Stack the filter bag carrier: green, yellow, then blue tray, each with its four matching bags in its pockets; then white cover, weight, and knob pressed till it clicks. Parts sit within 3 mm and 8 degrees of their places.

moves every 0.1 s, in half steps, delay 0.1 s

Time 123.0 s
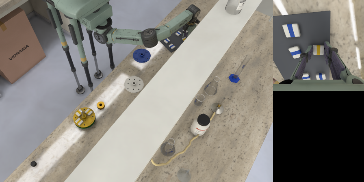C559 R604822564500600500549500413035e530771513

R498470500
R495452495
R488446488
R477448476500502500500
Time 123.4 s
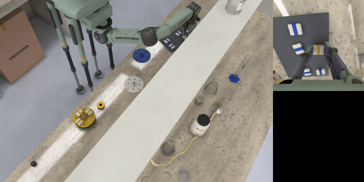C559 R603815563500600500549500413035e529768513

R467454464
R454464450500504500500
R443468438500508500500
R432476430500512502500
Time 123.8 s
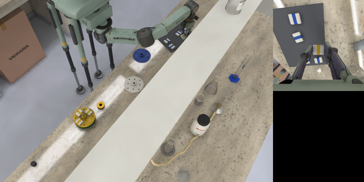C559 R596806555501600500547500412035e523763507

R424482421500514502500
R421490415500516502500
R421496415500518502500
R421500417500518502500
